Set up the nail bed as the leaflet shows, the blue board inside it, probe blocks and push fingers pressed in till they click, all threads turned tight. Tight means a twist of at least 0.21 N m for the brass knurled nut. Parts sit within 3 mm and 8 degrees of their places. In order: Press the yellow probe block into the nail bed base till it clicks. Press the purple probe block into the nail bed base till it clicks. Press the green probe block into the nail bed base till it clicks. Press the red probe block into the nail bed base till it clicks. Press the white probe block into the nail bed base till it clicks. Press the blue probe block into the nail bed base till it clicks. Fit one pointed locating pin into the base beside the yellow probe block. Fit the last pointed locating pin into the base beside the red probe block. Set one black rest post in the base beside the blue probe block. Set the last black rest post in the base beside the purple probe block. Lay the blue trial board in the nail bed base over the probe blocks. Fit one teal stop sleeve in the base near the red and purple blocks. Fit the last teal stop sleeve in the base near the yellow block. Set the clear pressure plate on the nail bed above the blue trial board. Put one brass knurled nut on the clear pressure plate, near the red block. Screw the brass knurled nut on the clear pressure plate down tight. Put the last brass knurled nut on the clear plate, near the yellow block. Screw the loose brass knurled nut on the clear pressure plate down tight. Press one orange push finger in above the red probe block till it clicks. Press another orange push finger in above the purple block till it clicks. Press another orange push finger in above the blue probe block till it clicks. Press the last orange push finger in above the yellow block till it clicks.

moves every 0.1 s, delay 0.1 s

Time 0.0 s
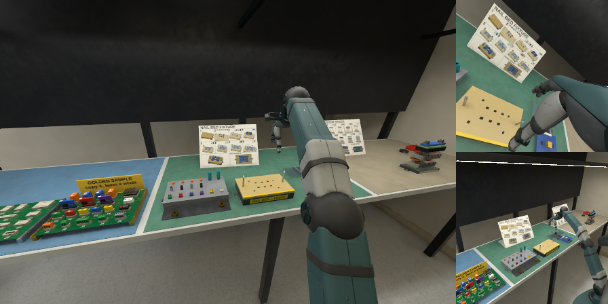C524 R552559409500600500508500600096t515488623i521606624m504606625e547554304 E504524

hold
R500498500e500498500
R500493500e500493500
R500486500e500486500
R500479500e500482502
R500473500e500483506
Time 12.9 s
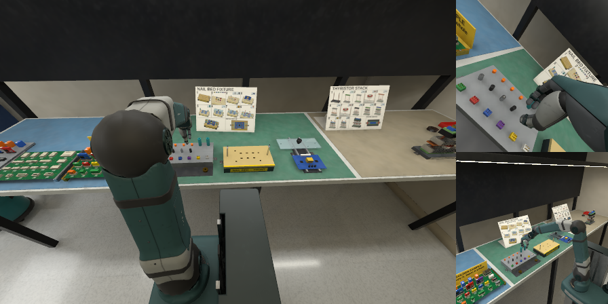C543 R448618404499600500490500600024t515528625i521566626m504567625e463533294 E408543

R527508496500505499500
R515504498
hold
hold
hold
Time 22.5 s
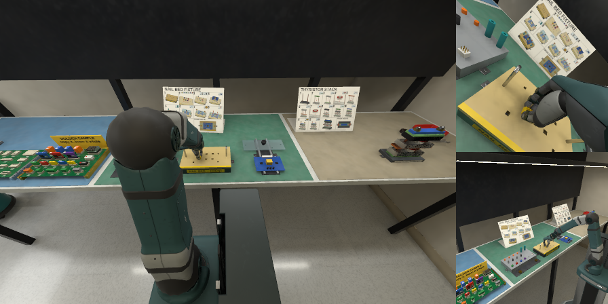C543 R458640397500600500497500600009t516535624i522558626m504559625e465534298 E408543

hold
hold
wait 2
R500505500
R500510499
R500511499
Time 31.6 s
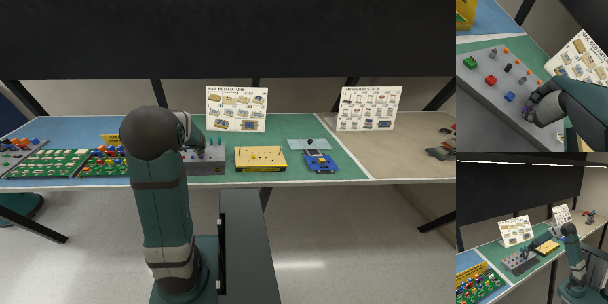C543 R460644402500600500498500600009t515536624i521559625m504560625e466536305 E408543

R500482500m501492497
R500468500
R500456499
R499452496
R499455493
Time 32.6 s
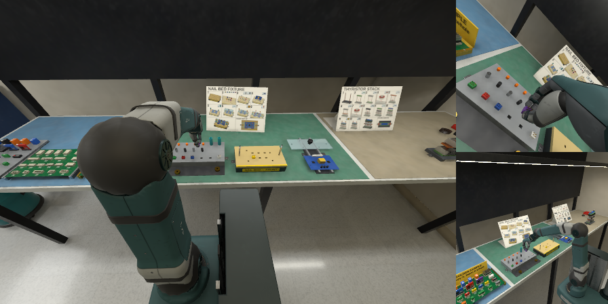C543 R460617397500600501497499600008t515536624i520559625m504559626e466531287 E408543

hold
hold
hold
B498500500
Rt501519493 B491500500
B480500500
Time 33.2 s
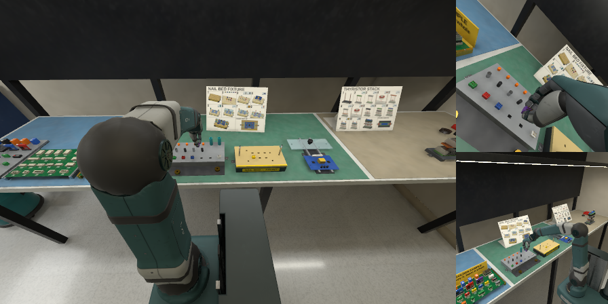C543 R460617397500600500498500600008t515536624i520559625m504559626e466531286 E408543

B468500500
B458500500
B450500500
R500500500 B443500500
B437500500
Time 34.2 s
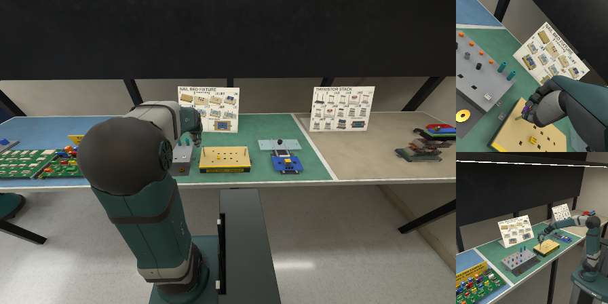C543 R459617397500600500498500600008t515536624i520559625m504559626e466531286 E408543

B437500501
B443500501
B451500500
B461500500
B470500500
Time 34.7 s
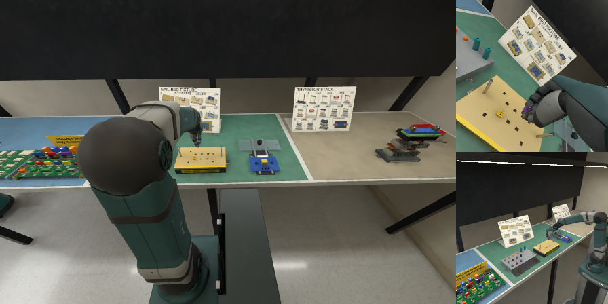C543 R459617397500600500497500600008t515536624i520559625m504559626e465531286 E408543

B481500500
hold
hold
hold
R500509500 B499500500
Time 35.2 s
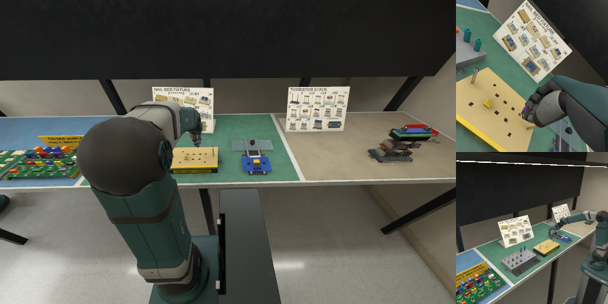C543 R459617397500600500497500600008t515536624i520559625m504559626e466531286 E408543

R500518500
R498529500
R497534500500499500500
R498534500
R499530500
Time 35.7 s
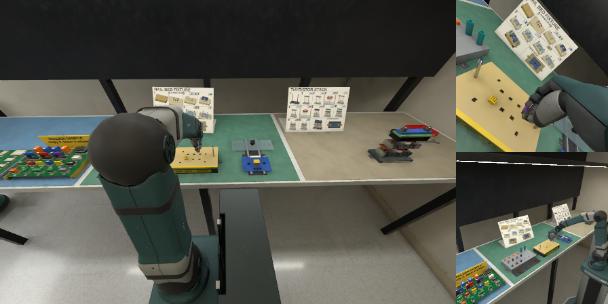C543 R459628397500600500497500600008t515536624i520559625m504559626e466532291 E408543

R499522500
R499515499
R500507499
R500503500
hold
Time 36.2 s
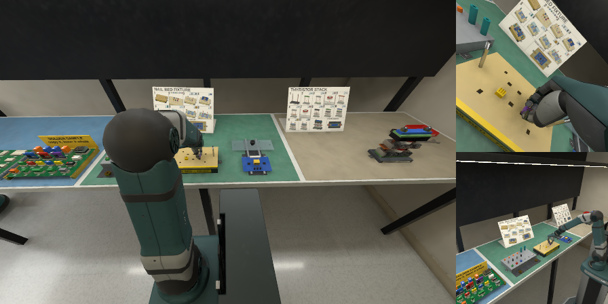C543 R458638397500600500497500600008t515536624i520559625m504559626e465533297 E408543

R500500500
hold
hold
R501501500
R501502501
R501503501
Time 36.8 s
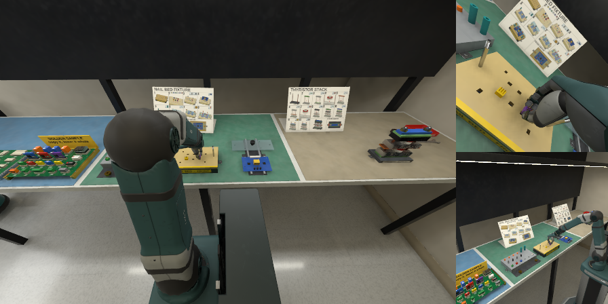C543 R458639397500600500497500600008t515536624i520559625m504559626e465533297 E408543

R500503501
R500503500
R500503500
R500504500
R500504500
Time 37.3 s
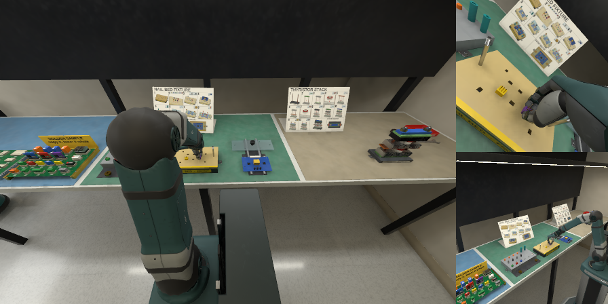C543 R459640397500600500497500600008t515536624i520559625m504559626e465534298 E408543

hold
hold
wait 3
R500505500
R500509500
R500511499
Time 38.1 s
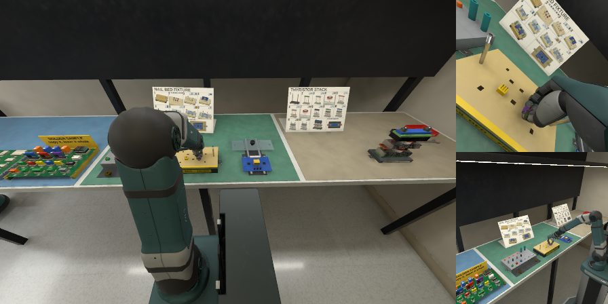C543 R458641397500600500497500600008t515535624i520559625m504559625e465534299 E408543

R500512499500500500500
R500512499
R500511499t502521492m500494497
R500508500
R500506500
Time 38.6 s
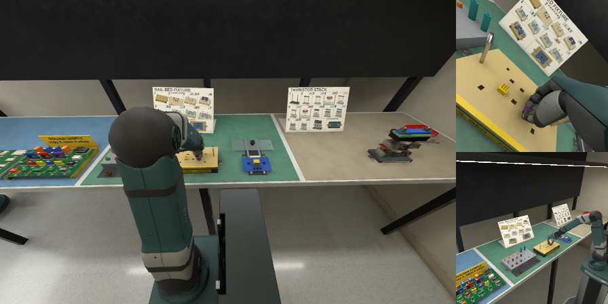C543 R458642397500600501497499600008t515535624i520558625m504558624e465534300 E408543

R500503500
R500502500
R500502500
hold
hold
R500500500
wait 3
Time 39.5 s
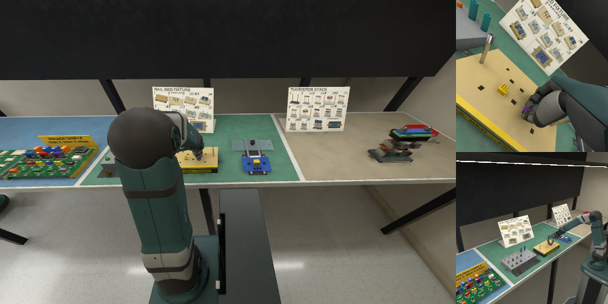C543 R458642397500600500497500600010t515534624i520559625m504559625e465534299 E408543

Rt501513496i500492497m500496498
Rt500502500i500499500m500499500
Rt500498500i500502500m500502500
Rt500497500i500504500m500504500
Rt500494500i500506500m500506500
Rt500494500i500506500m500505500
Ri500503500
hold
R500497500i501500500
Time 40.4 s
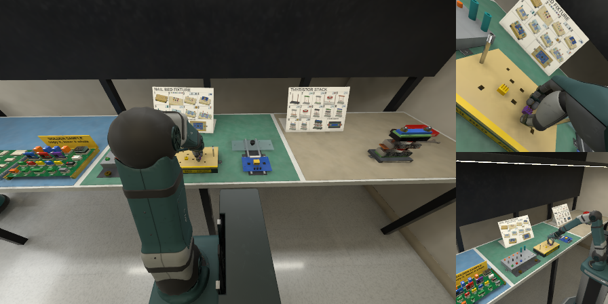C543 R458642397500600500497500600024t515528625i520566625m504566625e465534299 E408543

R500489500
R500478500
R500466500
R500461502
R501463507
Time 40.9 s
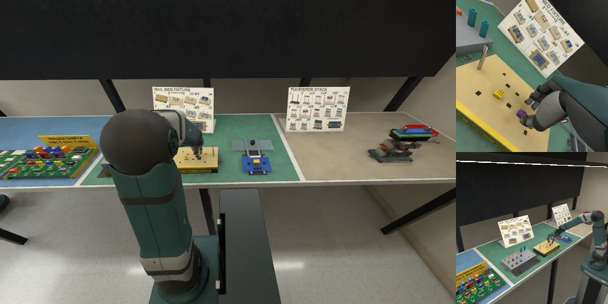C543 R458634397500600500497500600024t515527624i521566625m504566625e466533294 E408543

R502472511
R502483512499501500500
R502492510
R501498506
hold
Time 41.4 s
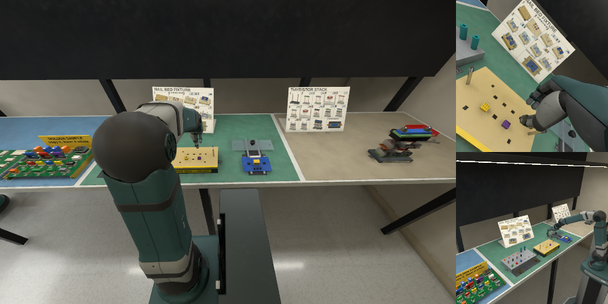C543 R459621401500600499498501600024t515527624i521566625m504566625e466532292 E408543

R500500500
hold
B501500500
B506500500
B514500500
B523500500
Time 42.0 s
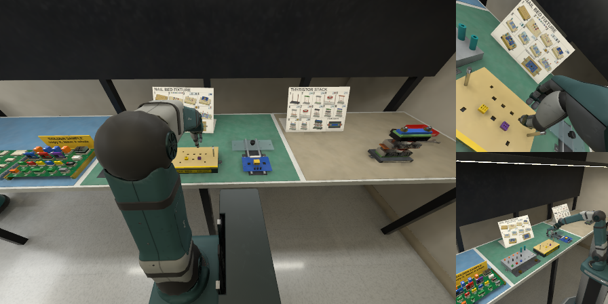C543 R459621402500600500498500600024t515527624i521566625m504566625e465532293 E408543

B532500500
B540500500
B548500499
B554500499
B560500499
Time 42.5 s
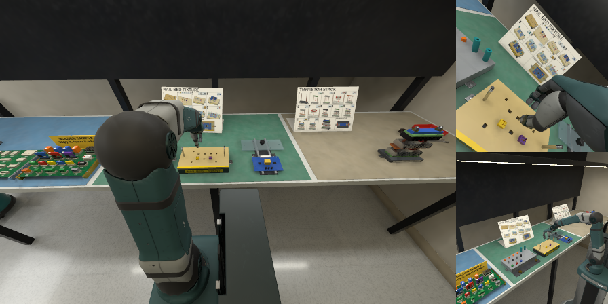C543 R459621402500600500498500600024t515527624i521566625m504566625e465532293 E408543

B565500500
B569500500
B572500500
B573500499
B574500499
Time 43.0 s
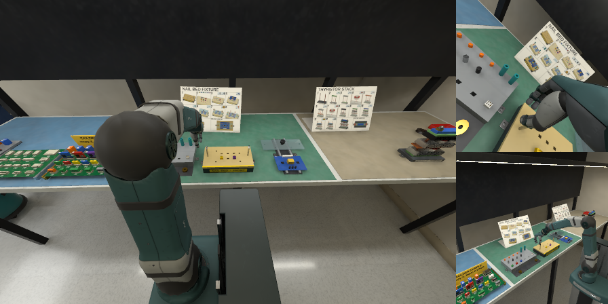C543 R459621402500600500498500600024t515527624i521566625m504566625e466532293 E408543

B574500499
B574500500
B571500500
B568500500
B563500499
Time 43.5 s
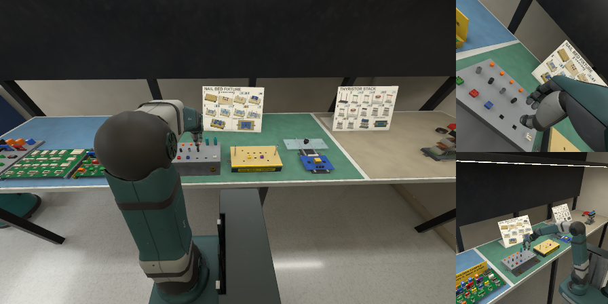C543 R459621402500600500498500600024t515527624i521566625m504566625e466532293 E408543

B558500499
B551500500
B544500500
B537500500
B529500500
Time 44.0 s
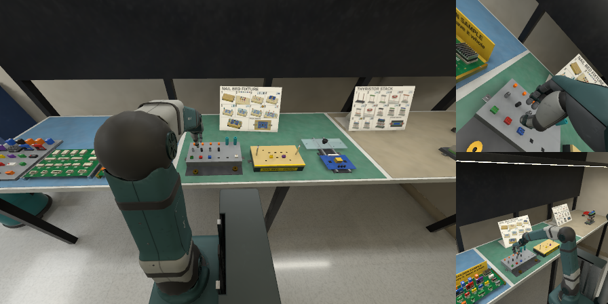C543 R460621402500600500498500600024t515527624i521566625m504566625e466532293 E408543

B521500500
B511500500
hold
hold
hold
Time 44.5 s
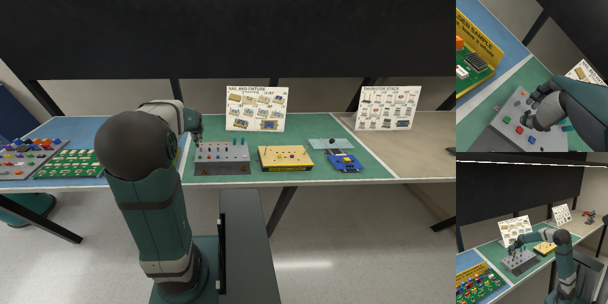C543 R460621402500600500498500600024t515527624i521566625m504566625e466532293 E408543

hold
hold
hold
hold
hold
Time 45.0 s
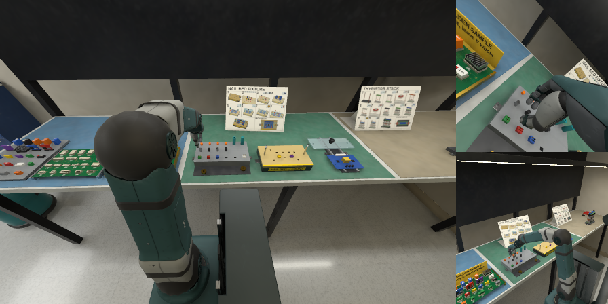C543 R459621402500600500498500600024t515527624i521566625m504566625e466532293 E408543

R499510500
R498520499
R497532499500499500500
R496539499
R497539499
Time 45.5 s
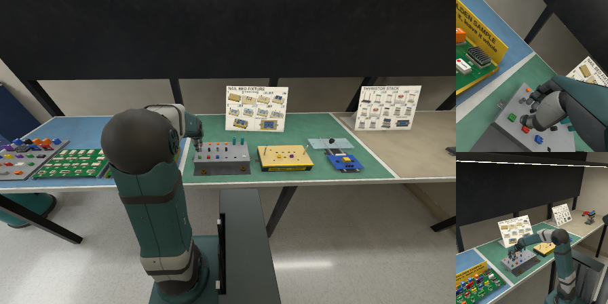C543 R458630402500600499497501600024t515527624i521566625m504566625e466533296 E408543

R498533500
R499524500501500500500
R500517499
R500508499
R500503500
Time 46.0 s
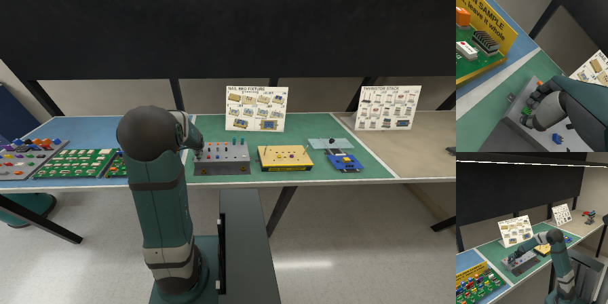C543 R458644401500600500496500600024t515527624i521566625m504566625e465536304 E408543

hold
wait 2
Rt500506500i500495500m500496500
hold
Ri500495500m500496500
Rt500505500i500495500m500496500
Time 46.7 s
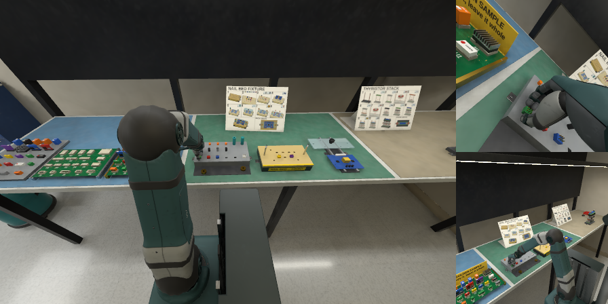C543 R458644401500600500496500600017t515531625i521563625m504563625e465536304 E408543

Rt500505500i500495500m500496500
Rt500501500i500498500m500495500
Rt501505499i499496499m500499500
Rt501513496i499492497m500498499
R500500500t502521492i499487495m500496497
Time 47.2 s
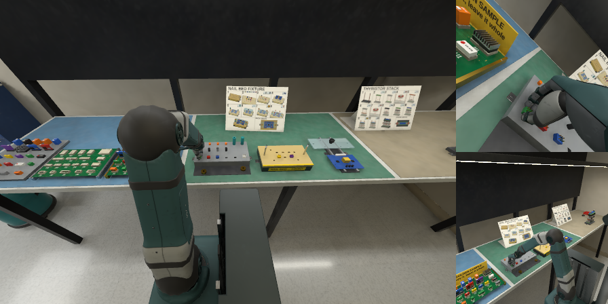C543 R458644401500600500497500600011t515533625i521559626m504559626e465536304 E408543

Rt502522491i499486494m500494496
R500494500i499485494m501492497
R500483500
R500468500
R501456499
